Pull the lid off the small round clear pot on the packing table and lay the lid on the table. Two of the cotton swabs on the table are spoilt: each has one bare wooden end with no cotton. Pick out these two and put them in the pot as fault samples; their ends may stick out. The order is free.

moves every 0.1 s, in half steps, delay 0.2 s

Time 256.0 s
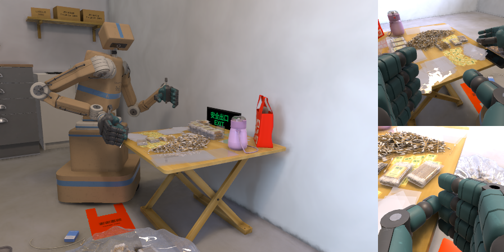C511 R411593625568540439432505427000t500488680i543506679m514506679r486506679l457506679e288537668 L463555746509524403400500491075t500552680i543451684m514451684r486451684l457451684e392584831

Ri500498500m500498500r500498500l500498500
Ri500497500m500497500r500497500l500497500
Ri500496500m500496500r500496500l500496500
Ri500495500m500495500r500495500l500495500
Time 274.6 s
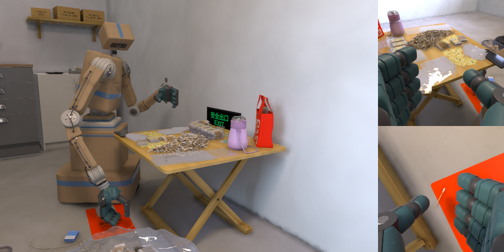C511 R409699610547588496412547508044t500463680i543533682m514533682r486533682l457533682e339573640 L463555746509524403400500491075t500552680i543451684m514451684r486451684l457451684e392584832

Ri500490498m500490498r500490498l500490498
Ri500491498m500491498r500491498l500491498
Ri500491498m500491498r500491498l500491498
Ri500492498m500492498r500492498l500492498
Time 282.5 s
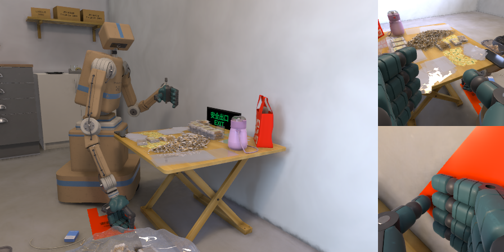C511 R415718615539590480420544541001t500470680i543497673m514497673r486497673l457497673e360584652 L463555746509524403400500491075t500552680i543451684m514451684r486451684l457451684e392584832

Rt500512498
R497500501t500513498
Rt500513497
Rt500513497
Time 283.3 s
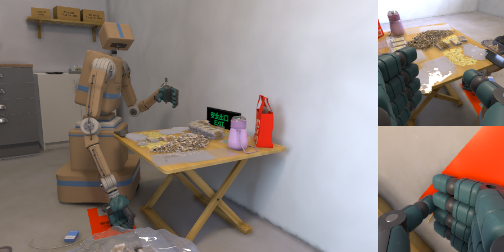C511 R416717614540589480420545540000t500481681i543498674m514498674r486498674l457498674e360584652 L463555746509524403400500491075t500552680i543451684m514451684r486451684l457451684e392584831

hold
hold
hold
R492502506503498503500
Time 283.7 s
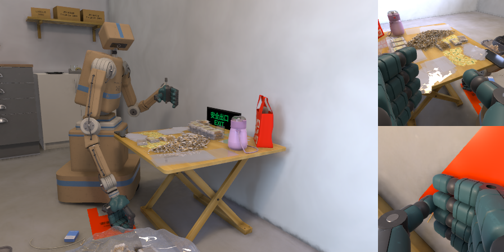C511 R416717614540589479420545540000t500482681i543498674m514498674r486498674l457498674e360584652 L463555746509523403400500491075t500552680i543451684m514451684r486451684l457451684e392584831

R492500506503496503500
R492498504501496503500
R495496502501494503500
R497494501
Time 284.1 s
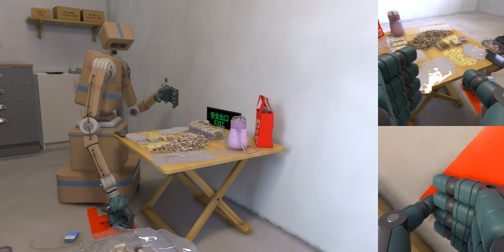C511 R416717615540589481420545539000t500483681i543498674m514498674r486498674l457498674e359584651 L463555746509524403400500491075t500552680i543451684m514451684r486451684l457451684e392584831

R498492499499496502500
hold
hold
hold
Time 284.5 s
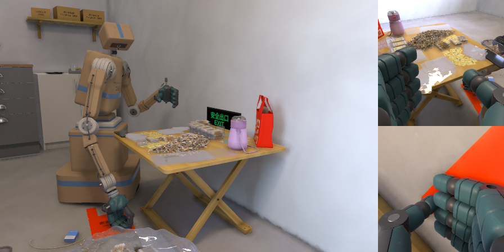C511 R415716615540590482418544536000t500484681i543499675m514499675r486499675l457499675e358584651 L463555746509524403400500491075t500552680i543451684m514451684r486451684l457451684e392584832

R500490500500498500500
R500486500500494500500
R498484499500494500500
R500482500500494500500
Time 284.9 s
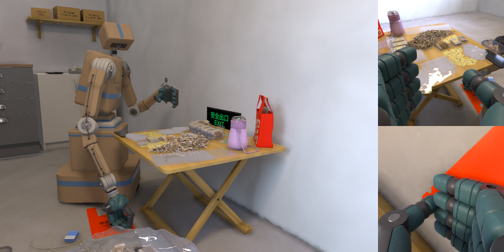C511 R415715615540590483417543535000t500484681i543499675m514499675r486499675l457499675e357583650 L463555746509524403400500491075t500552680i543451684m514451684r486451684l457451684e392584832

R500482500500494500500
R500484500501494498500
hold
hold
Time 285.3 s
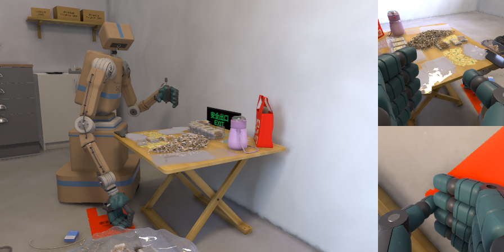C511 R415712615541590485416543532000t500484681i543499675m514499675r486499675l457499675e353582649 L463555746509524403400500491075t500552680i543451684m514451684r486451684l457451684e392584832

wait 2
Rt500491499i500504503m500504503r500504503l500504503
hold
Rt500490499i500504503m500504503r500504503l500504503
Rt500489500i500503502m500503502r500503502l500503502
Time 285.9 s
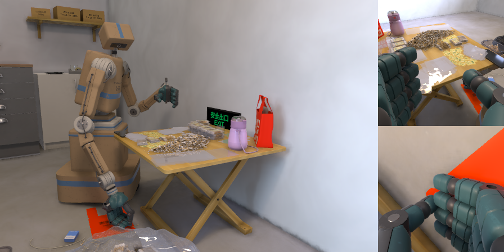C511 R415712615541590486416544531000t500483681i543500675m514500675r486500675l457500675e352581649 L463555746509524403400500491075t500552680i543451684m514451684r486451684l457451684e392584832

Rt500488501
Ri500501501m500501501r500501501l500501501
Rt500494500
hold
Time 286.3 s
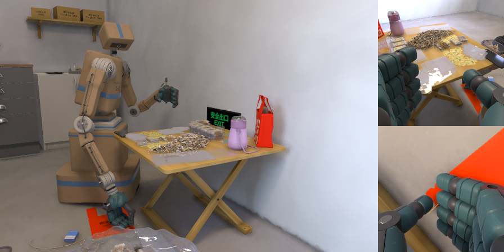C511 R415712615541590486416544531008t500470680i543504678m514504678r486504678l457504678e352581649 L463555746509524403400500491075t500552680i543451684m514451684r486451684l457451684e392584832

hold
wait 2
R492498504499500502500
R485500505499502504500
R481502506501504504500
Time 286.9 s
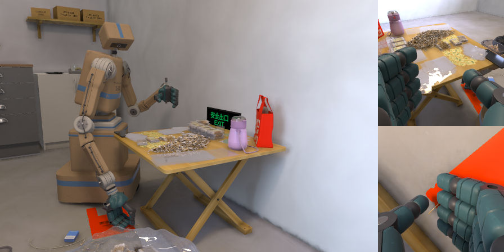C511 R415712615541590486416544531013t500465680i543504679m514504679r486504679l457504679e352582649 L463555746509524403400500491075t500552680i543451684m514451684r486451684l457451684e392584832

R480502508501504504500
R480502508501502504500
R483502505501502503500
R491500501
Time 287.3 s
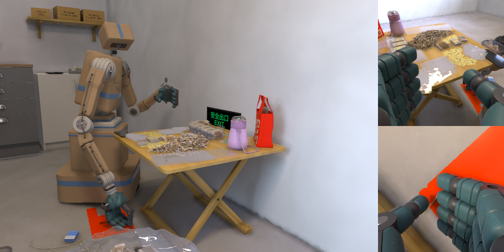C511 R411713616538591485415541533013t500465680i543504679m514504679r486504679l457504679e351582650 L463555746509524403400500491075t500552680i543451684m514451684r486451684l457451684e392584832

R497496501
hold
R500496500499500502500
hold
